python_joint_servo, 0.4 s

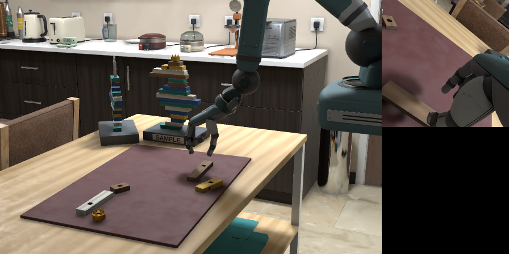R joints -16 37 136 -32 15, 471 145 69, 0 16 -99, 100 8 1, 24, tips 14 20 124, 15 74 125, 6 44 74. Torso joints 688. Base. Camera -113 1377 526, 43 -86 -27, -90 -44 -1
arm.servo_j([-0.286, 0.650, 2.378, -0.559, 0.253])
arm.gripper.move(0.024)
arm.move_thumb(0.014, 0.020, 0.124)
arm.move_index(0.015, 0.074, 0.125)
arm.move_middle(0.006, 0.044, 0.074)
torso.move(0.688)
base.move(0.000, 0.000, 0.000)

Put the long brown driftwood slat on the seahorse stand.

arm.servo_j([-0.297, 0.687, 2.384, -0.593, 0.276])
arm.move_thumb(0.015, 0.020, 0.124)
arm.move_index(0.015, 0.073, 0.125)
